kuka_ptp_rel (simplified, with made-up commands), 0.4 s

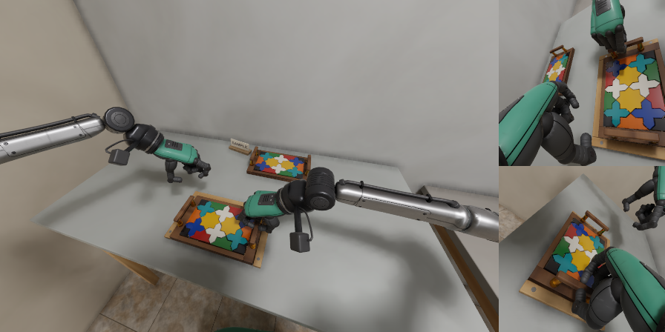R joints 78 45 -86 122 72 -48 0, 379 22 45, 2 6 -100, 23 97 7, 3, tips 17 34 107, 18 58 109, 7 45 63, -10 43 56, -22 42 51. L joints 103 73 -98 108 114 -57 -42, 472 220 116, 0 0 -100, -34 94 0, 28, tips 16 -17 107, 16 -76 107, 7 -44 74, -10 -40 66, -21 -39 59. Torso joints 228. Base. Head 6 33. Camera 151 9 467, 75 9 -66, 10 -99 -2

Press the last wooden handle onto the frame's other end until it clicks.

R: PTP_REL {A1 0.21, A2 1.20, A3 0.42, A4 0.51, A5 0.70, A6 -0.10, A7 -0.34}
R: GRIP(6.9)
R: SET_thumb({thumb_x -0.1, thumb_y -4.3, thumb_z 0.4})
R: SET_index({index_x -0.6, index_y 4.6, index_z -0.9})
R: SET_ring({ring_x 0.3, ring_y 0.6, ring_z 1.0})
L: PTP_REL {A1 0.05, A2 0.07, A3 0.01, A4 0.16, A5 -0.07, A6 0.00, A7 0.12}
L: GRIP(28.1)
